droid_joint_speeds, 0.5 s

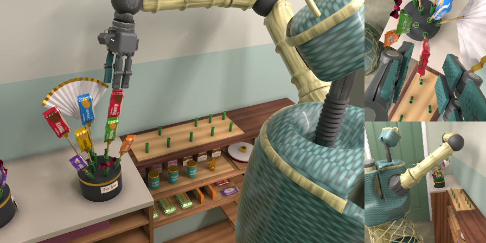R joints 127 24 80 99 129 78 -10, 644 98 350, -2 25 -97, 99 -16 -6, 40. Torso joints 512. Camera -127 655 815, 56 -62 -54, -73 -68 4

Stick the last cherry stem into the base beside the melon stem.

[0.05, 0.05, 0.03, -0.13, 0.06, 0.16, -0.11, 0.64, 0.000]
